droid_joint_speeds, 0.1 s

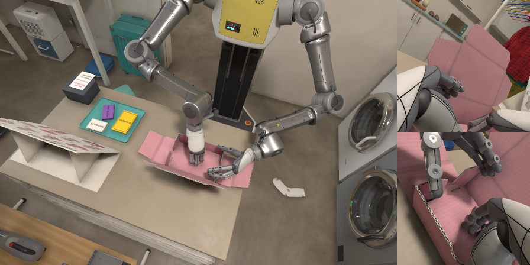R joints 58 33 -72 100 47 -73 55, 614 -28 31, -25 -11 -96, 87 41 -27, 81, tips 11 2 134, 25 101 135, 6 99 135, -11 100 131. L joints 28 40 -47 100 56 -12 69, 663 61 95, 1 -95 -30, -100 -1 -2, 104, tips 9 10 133, 25 -113 135, 7 -113 136, -10 -116 130. Torso joints 764. Base. Camera 1080 91 896, -53 -14 -84, -32 94 5

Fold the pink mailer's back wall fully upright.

[0.00, 0.00, 0.00, 0.00, 0.00, 0.00, 0.00, 0.37, 0.000, 0.000, 0.000, -0.005, -0.009, 0.001, 0.000, 0.000, 0.000, 0.000, 0.000, 0.000, -0.22, -0.07, 0.13, 0.17, -0.22, -0.12, 0.05, 0.00, 0.000, 0.000, 0.000, 0.000, 0.000, 0.000, 0.000, 0.000, 0.000, 0.000, 0.000, 0.000, 0.000, 0.000, 0.000, 0.00]
